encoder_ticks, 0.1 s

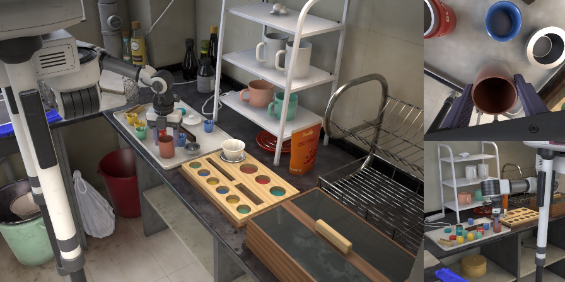R joints -89 96 107 137 -82 -74 -95, 539 123 56, 0 0 -100, 72 -69 0, 55. Torso joints 635. Base. Camera 14 -985 784, 46 72 -51, 84 -54 -1
1039,3136,3262,3602,1119,1204,973,55,635,0,0,2048

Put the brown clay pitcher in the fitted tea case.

1038,3137,3258,3603,1116,1202,973,45,635,0,0,2048
